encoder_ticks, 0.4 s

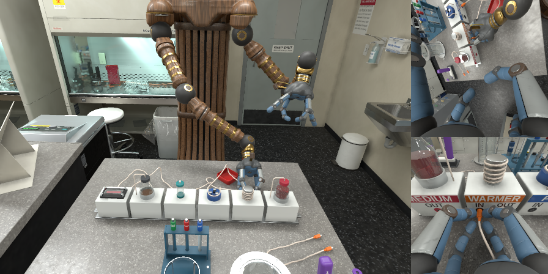R joints -22 54 -99 46 -2 -66 -113, 766 266 46, 88 0 -48, -34 -71 -62, 27, tips 0 -24 178, 22 0 178, 0 23 178, -23 -1 178. L joints 81 43 -63 122 58 -102 43, 618 444 354, 43 -20 -88, -83 -46 -30, 35, tips 0 27 163, 146 0 158, 0 -27 163, -146 0 157. Torso joints 491. Base. Camera 1658 66 812, -88 -2 -47, -3 100 2
1801,2666,919,2576,2022,1297,765,27,0,-24,178,22,0,178,0,23,178,-23,-1,178,2973,2542,1327,3440,2708,884,2538,35,0,27,163,146,0,158,0,-27,163,-146,0,157,491,0,0,2048

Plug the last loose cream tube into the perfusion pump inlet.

1872,2675,903,2727,2014,1208,750,31,0,-25,179,25,0,179,0,25,179,-25,0,179,2865,2588,1279,3484,2598,876,2605,35,0,27,163,146,0,158,0,-28,162,-146,0,158,491,0,0,2048
